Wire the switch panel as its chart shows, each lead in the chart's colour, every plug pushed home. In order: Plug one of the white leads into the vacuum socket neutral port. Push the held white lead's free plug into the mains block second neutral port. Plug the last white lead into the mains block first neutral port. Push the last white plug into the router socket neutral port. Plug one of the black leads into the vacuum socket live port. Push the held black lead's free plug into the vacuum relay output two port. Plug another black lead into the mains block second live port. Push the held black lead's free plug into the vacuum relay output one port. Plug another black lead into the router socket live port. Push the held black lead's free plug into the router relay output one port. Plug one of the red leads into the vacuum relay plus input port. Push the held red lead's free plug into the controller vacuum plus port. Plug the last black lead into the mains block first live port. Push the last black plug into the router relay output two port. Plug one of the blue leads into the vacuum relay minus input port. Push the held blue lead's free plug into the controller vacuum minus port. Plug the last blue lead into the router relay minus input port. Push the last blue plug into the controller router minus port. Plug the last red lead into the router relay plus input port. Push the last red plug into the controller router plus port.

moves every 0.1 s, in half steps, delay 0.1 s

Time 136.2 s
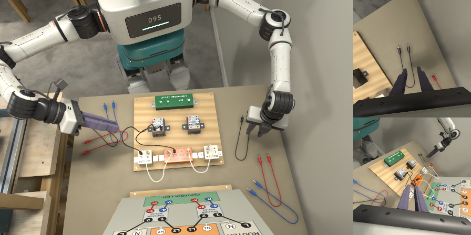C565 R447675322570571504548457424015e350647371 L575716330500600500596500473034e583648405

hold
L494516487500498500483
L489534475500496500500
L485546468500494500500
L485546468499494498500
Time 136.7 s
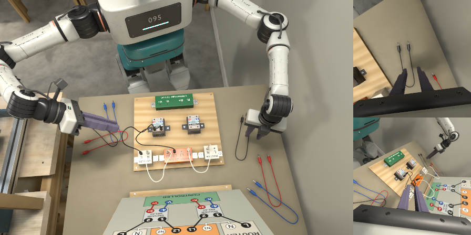C565 R448675322570571504548457424015e350647371 L574719328500600500597500474034e581649402

L490542477499496498500
L496536490
L500526497
L500520500
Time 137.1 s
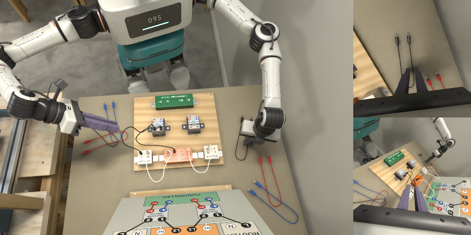C565 R447675322570571504548457424015e350647371 L572729323500600500597500478017e575654397

L500514500
L500510500
hold
L500504500500500500483
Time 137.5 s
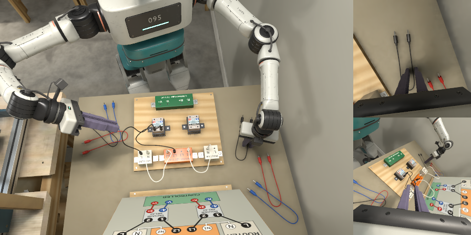C565 R448675322570571504548457424015e350647371 L572732323500600500597500477017e575656397

hold
hold
hold
hold
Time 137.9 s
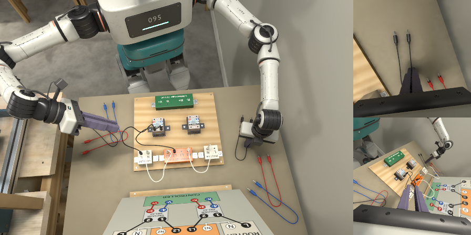C565 R447675322570571504548457424015e350647371 L572732323500600500597500477002e575656397

hold
hold
hold
R520500504494496505500 L501496502
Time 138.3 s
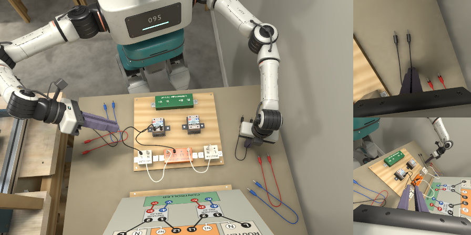C565 R447675322570571504548457424015e350647371 L572732323500600500597500477002e575656397

R543502510485494510500 L501484502500498500500
R563502517476490515500 L503468503500496500500
R571502521470488518500 L501456507500494500500
R575502520470488521500e546472449 L501444510500490500500
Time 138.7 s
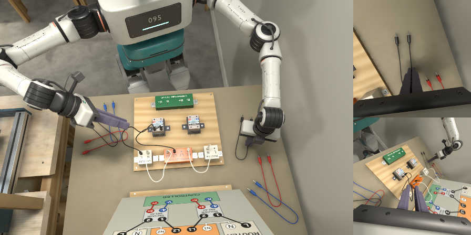C565 R460675325562578497558451435015e356645364 L572726324500600500598500480002e577653398

R576502521470488521500e556468446 L503432513500486500500
R576502521471486522500e569464443 L504420517501482502500
R575504520473486521500e579462445 L506410522501478502500
R575502520473484521500 L504396523500474500500
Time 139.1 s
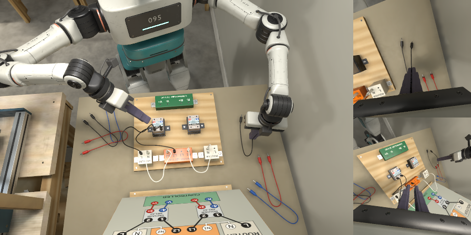C565 R476676330550585485572449453015e371637351 L573709327500600500600500493002e581644402

R575502522474484522500 L505384524498470501500
R575500522476486524500 L501374523497466503500
R575500520474486525500 L500370521493462504500
R575502520476484524500 L493370517488460505500
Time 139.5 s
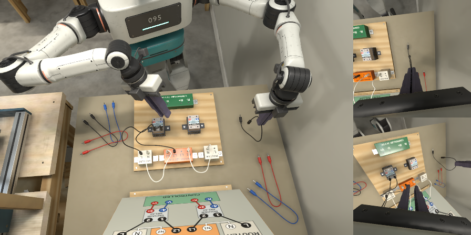C565 R491676334538589475584455469015e388630344 L573686331499600497599501515002e583636406

R575500522477484525500 L488372510487458506500
R574500521478484527500e626454508 L482374500484456509500e492442518
R575500520478484527500 L478376493479456513500e490444519
R574500521478484527500 L471382488478458517500
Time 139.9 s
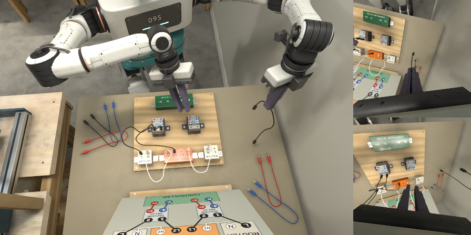C565 R507676338524590463594469487015e415620343 L571657333497599484588510545002e583623411

R575498522478484527540 L466390485477458522500
R575498522481484527540 L460400482480456528500
R572498519484484527540 L456408480481456533500
R560498517486488523540 L450420479485458537500
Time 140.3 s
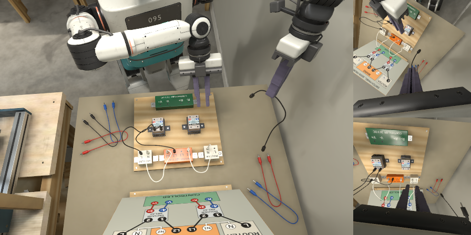C565 R525676344508587451600492503041e448614354 L561632329486592464561537570002e579613414

R543500513488492516529 L447432482490460543500
R522500507494494508500 L446444486495462546500
L447452491501464550500
L446460496509466553500
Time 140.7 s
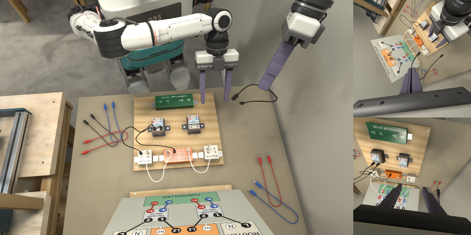C565 R531676345503584446600501507070e457615360 L551620326471584454528553580002e578611414

L449470502516468555500
R502500499 L451478508522472553500
L455484510523476548500
L461488510522480544500
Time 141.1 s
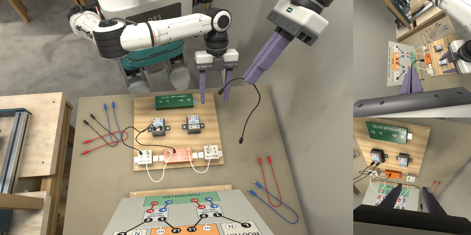C565 R531676345504584446600500508070e457614360 L539613327448572455484543589002e579614414

L465492509523484538500
L472494508520488533500
L477496507518490527500
L481498506514492522500
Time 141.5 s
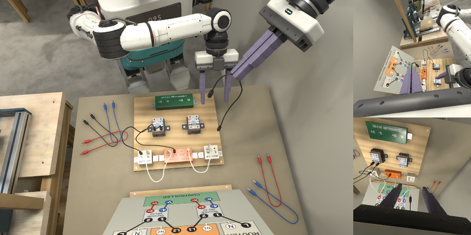C565 R531676345504584446600500508070e457614360 L533611329435564459466523591002e581617413

L484496506512494516500
L488496505508496512500
L494498502505498506500
hold
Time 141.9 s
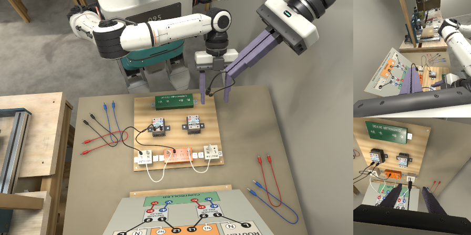C565 R531676345504584446600500507070e457614360 L530611330430560461461514591002e582618413

hold
hold
hold
hold
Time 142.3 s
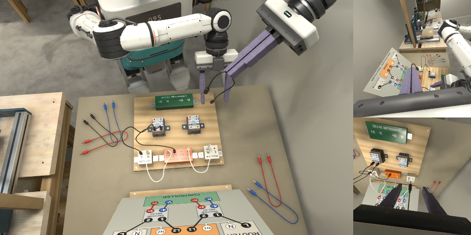C565 R531676345504584446600500507070e457614360 L530611330430560461461513591002e582618413

hold
hold
hold
hold
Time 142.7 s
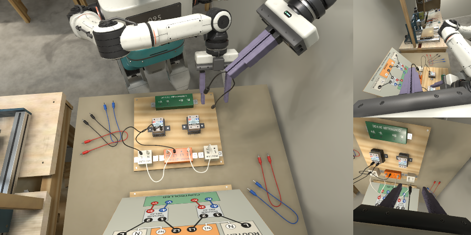C565 R531676345504584446600500507070e457614360 L530611330430560461461514591002e582618413

hold
hold
hold
hold
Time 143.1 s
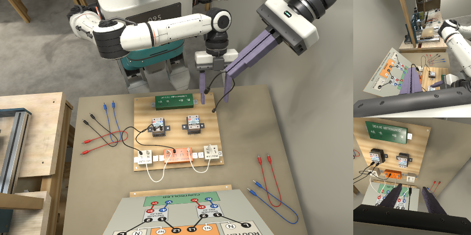C565 R531676345504584446600500507070e457614360 L530611330430560461461514591002e582618413

hold
hold
hold
hold
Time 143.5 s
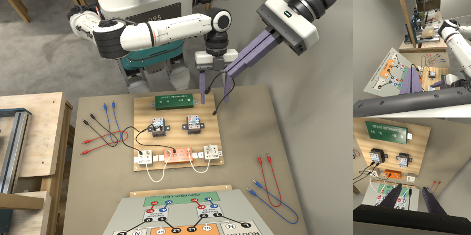C565 R531676345504584446600500507070e457614360 L530611330430560461461514591002e582618413

hold
hold
hold
hold
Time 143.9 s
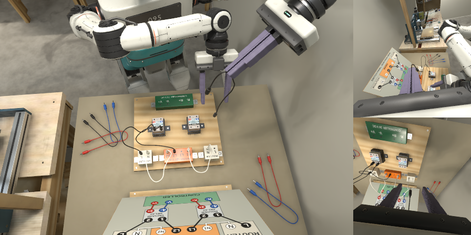C565 R531676345504584446600500507070e457614360 L530611330430560461461514591002e582618413

hold
hold
hold
hold
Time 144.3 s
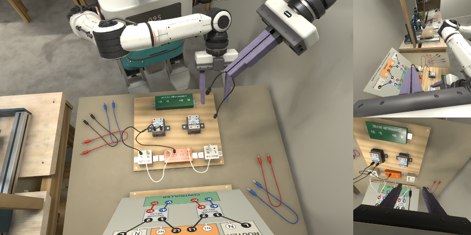C565 R531676345504584446600500507070e457614360 L530611330430560461461514591002e582618413

hold
hold
hold
hold
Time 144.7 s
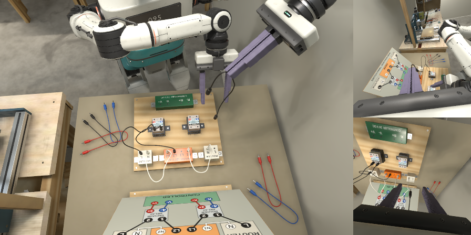C565 R531676345504584446600500507070e457614360 L530611330430560461461514591002e582618413

hold
hold
hold
hold
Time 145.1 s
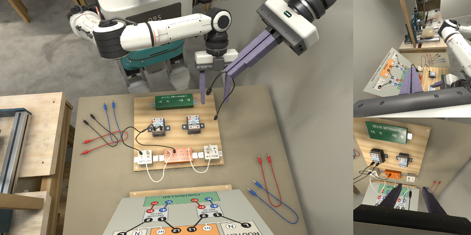C565 R531676345504584446600500507070e457614360 L530611330430560461461514591002e582618413

hold
R500506479502500499470
R503510458503500500464
R502512448503502500500 L499500498
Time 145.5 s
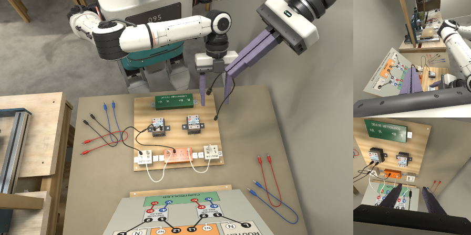C565 R531677341504585447600500507070e456616359 L530611330430560461461514591002e582618413

R504512449
R503508455502500499500
R501506462
R502502477
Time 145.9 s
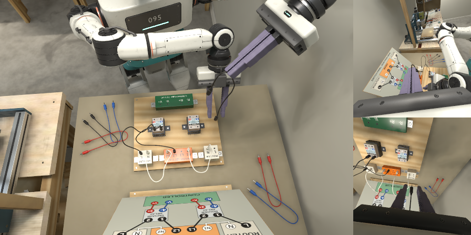C565 R532679331504586449600500507034e455619356 L530611330430560461461514591002e582618413

R502500493
hold
R498500501500500500466
hold
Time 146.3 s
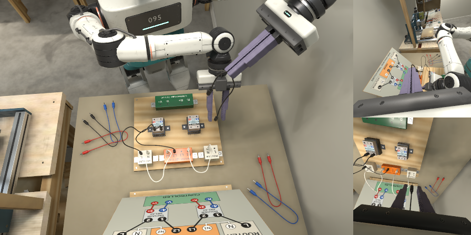C565 R532679330504586448600500507034e455619356 L530611330430560461461514591002e582618413

R500500500
hold
hold
hold
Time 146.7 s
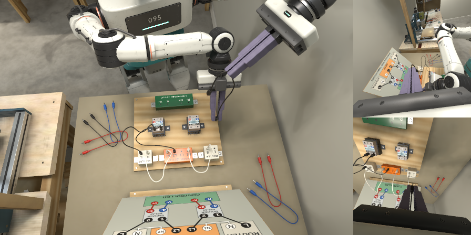C565 R532679330504586449600500507011e455619356 L530611330430560461461514591002e582618413

hold
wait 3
R504512478497500500500 L503528482501500502500
R509526455 L505560464503502500500
R513550439497500500500 L511588448507504502500
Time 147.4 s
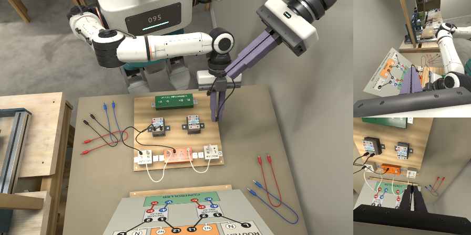C565 R532680328504585448600500507010e455620356 L530613328430560461461513591002e582619413

R512568434496498498500 L511602448508504501500
R509584452496498498500 L507610462511504501500
R505592475 L501608480513504499500
R503586492 L502594493511504498500
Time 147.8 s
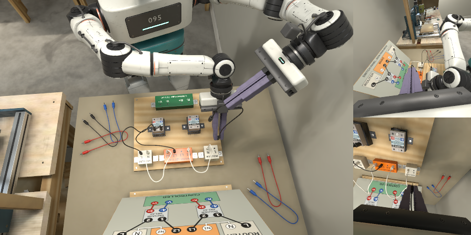C565 R535694316504584446600500507010e457628354 L532634318428562468464507593002e581629406

R502572499 L502574499510504499500
R500552503 L501552502
R498534501 L498536501
R500518500 L501518502
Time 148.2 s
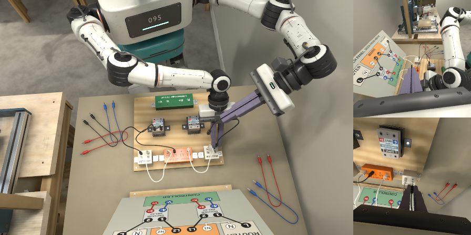C565 R535711315504584446600500507010e459637352 L532652318427564474467500594002e582637405

L500506500500502500500
hold
hold
hold
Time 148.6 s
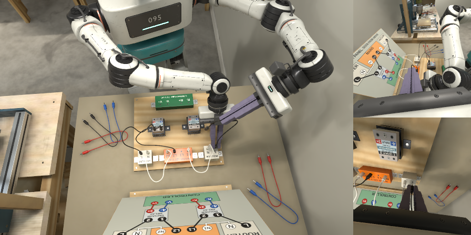C565 R535712315504584446600500507010e459638352 L532654318427564475468500595002e582637405

hold
hold
hold
hold
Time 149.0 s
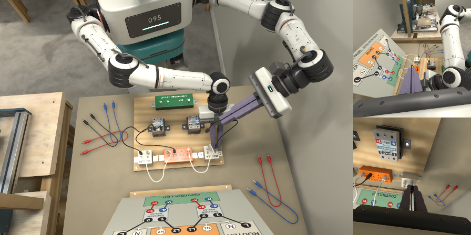C565 R535712315504584446600500507010e459638352 L532653318427564475467500595002e582637405

hold
hold
hold
hold
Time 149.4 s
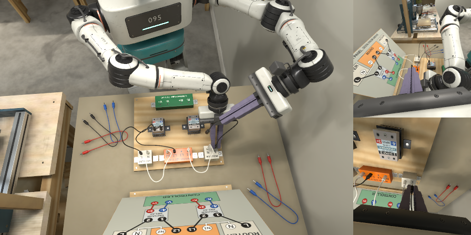C565 R535712315504584446600500507010e459638352 L532653318427564475467500595002e582637405

hold
hold
R498502501
R498508501503500500500
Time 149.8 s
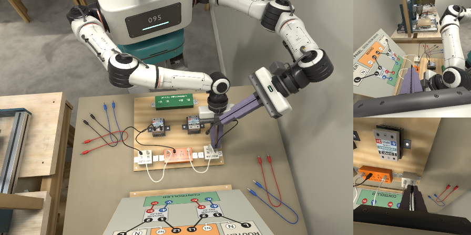C565 R535712315504584446600500507010e459638352 L532653318427564475467500595002e582637405

R498512501
R500512500
R500510500
R500512500
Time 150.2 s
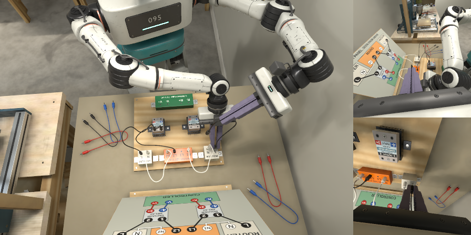C565 R535714315504585447600500507010e459639352 L532653318427564475467500595002e582637405

R500514500 L500500500
R500516500
R500518500
R500518500
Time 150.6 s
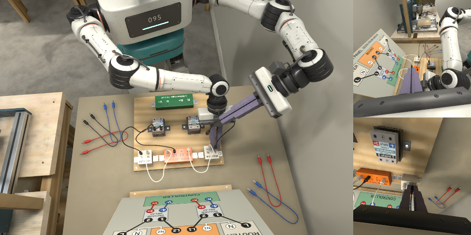C565 R535716315504584446600500507010e459640352 L532653318427564475467500595002e582637405

R500522500
R500526500
R500526500
R500520500
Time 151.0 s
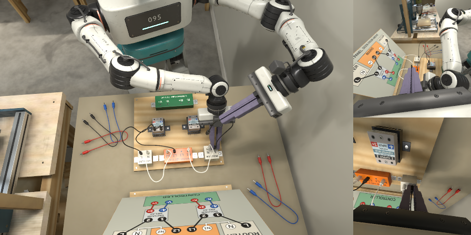C565 R535717315504584446600500507011e460641352 L532653318427564475467500595002e582637405

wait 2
R500510500503500500510
R500502500500500500508
R500500500
hold
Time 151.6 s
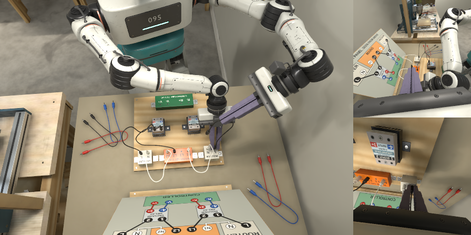C565 R535717315504583445600500507010e460640352 L532653318427564475467500595002e582637405

hold
R498496501
R499482511
R498468523 L500500503
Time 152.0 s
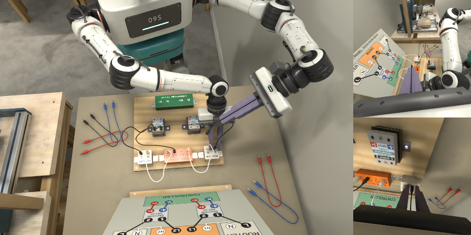C565 R535716316504584445600500507018e459639352 L532653318427564475467500595002e582637405

R496458530 L498502510502504499500
R492454536 L497506518502508496500
R487444549 L492508528500512494500
R480432560 L492510536500516494500
